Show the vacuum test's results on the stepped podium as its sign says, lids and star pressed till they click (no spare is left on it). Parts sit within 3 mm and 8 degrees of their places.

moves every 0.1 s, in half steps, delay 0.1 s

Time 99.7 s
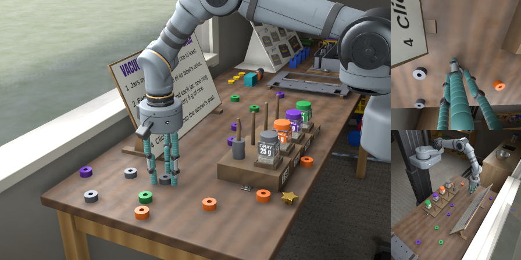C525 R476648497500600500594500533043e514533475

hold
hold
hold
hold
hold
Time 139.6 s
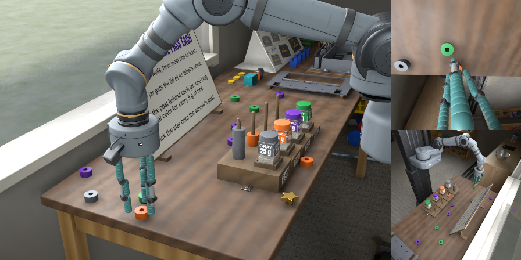C525 R465644461500600500594500533043e510532451

R498518501
R500510500e501514497
hold
hold
R500500500500500500480
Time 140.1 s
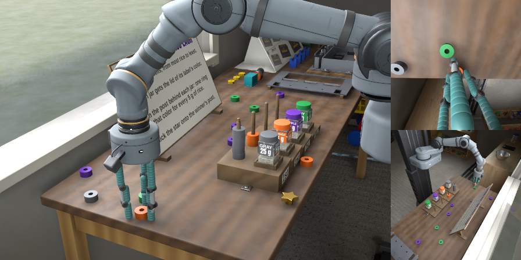C525 R465648461500600500594500533043e510536451

hold
hold
hold
hold
hold
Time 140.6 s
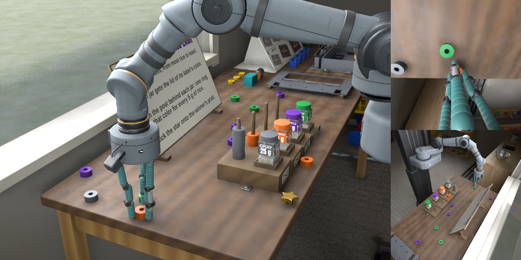C525 R465648461500600500594500533030e510536451

R500500500500500500493
hold
R500498500
R503482501
R507462505
R525440524
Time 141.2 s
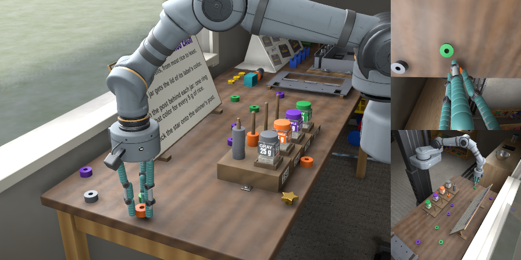C525 R465645462499600500594501533029e510535451

R545428543
R558428557
R565436562
R569444567
R573448569
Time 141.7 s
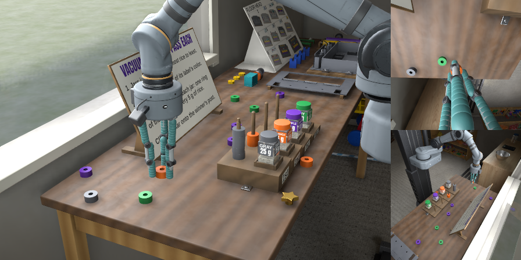C525 R478627474498600500594502533029e521517456

R576452570
R573454569501500497500
R573456569
R576456572
R576458572e550470530
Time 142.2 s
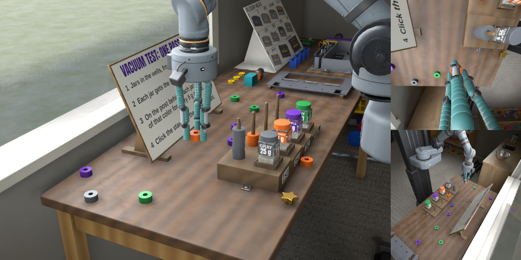C525 R498614493499600500594501533029e535504465

R575460573e547476529
R576464572e543480530
R577468574
R578476576
R576486577
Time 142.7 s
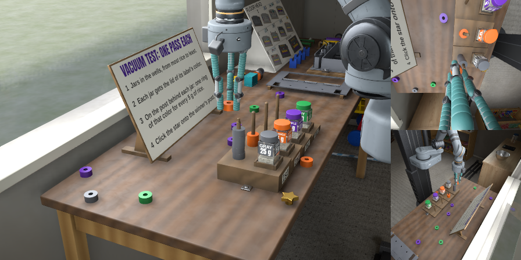C525 R519604513499600500594501533029e548497473

R570508568
R559528558
R537540536
R514540515
R501524502
